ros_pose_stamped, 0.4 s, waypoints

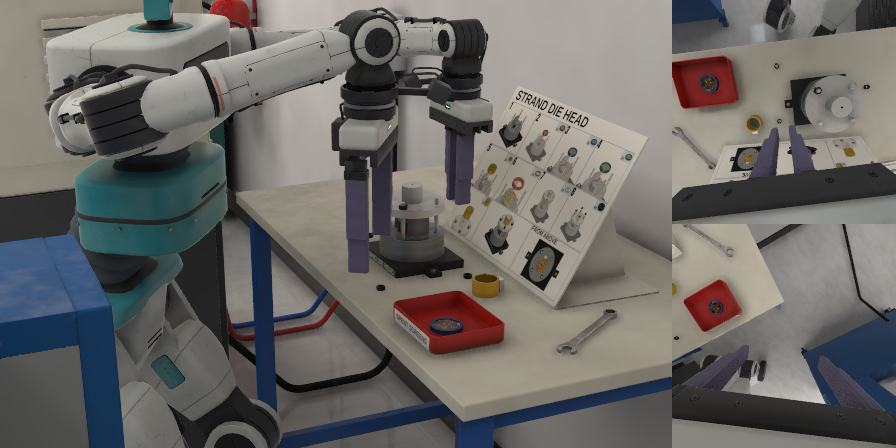R 479 -345 225, 0 0 -100, 0 -100 0, 128. L 526 129 146, -1 0 -100, -60 80 1, 19. Base. Camera 762 -1642 706, -23 92 -32, 97 24 -2
right_pose: {position: {x: 0.4794, y: -0.3448, z: 0.2250}, orientation: {x: 1.000, y: 0.000, z: 0.000, w: 0.000}}
right_gripper: {position: 0.1280}
left_pose: {position: {x: 0.5256, y: 0.1293, z: 0.1458}, orientation: {x: 0.319, y: -0.948, z: -0.002, w: 0.003}}
left_gripper: {position: 0.0193}
base: {forward: 0.0000, left: 0.0000, turn_left: 0.000}

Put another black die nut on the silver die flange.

right_pose: {position: {x: 0.4794, y: -0.3449, z: 0.2250}, orientation: {x: 1.000, y: 0.000, z: 0.000, w: 0.000}}
left_pose: {position: {x: 0.5446, y: 0.1246, z: 0.0863}, orientation: {x: 0.671, y: -0.742, z: 0.000, w: -0.001}}
base: {forward: 0.0001, left: -0.0001, turn_left: 0.000}
